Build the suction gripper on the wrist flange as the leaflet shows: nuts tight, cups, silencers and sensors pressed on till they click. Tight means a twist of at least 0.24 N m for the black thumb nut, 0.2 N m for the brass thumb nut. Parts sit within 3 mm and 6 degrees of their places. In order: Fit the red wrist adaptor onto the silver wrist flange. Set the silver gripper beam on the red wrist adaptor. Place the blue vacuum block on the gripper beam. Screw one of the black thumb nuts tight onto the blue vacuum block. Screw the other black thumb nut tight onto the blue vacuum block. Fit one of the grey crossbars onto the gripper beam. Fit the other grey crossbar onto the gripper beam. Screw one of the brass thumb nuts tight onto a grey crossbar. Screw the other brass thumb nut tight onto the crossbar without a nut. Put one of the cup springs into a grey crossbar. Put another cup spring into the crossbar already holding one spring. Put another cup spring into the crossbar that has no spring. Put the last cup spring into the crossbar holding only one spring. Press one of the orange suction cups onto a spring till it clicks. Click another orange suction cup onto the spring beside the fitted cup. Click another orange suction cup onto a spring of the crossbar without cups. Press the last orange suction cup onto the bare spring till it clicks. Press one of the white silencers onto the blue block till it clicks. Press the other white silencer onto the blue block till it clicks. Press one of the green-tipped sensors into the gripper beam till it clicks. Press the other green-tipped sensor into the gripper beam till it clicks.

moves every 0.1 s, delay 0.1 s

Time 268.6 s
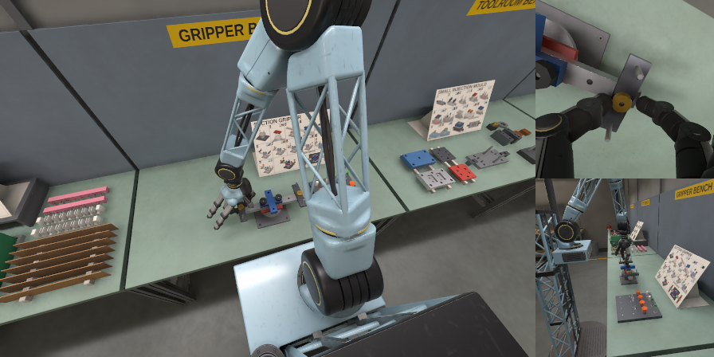C554 R469693351500600500419500441030t500471676i530624657m500524678r470625657e515519335 E483554

R518500492t500505499
R528500513t500506499
R514501522t500503499
R491500519t500501500
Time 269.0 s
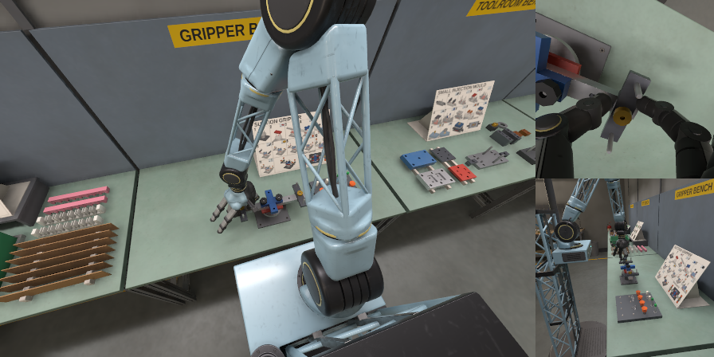C554 R475693349500600500419500441029t500472676i530624657m500524678r470625657e517517333 E483554

R482500521
R485500527t500499500
R481500510m500494499
R472500486m500493498
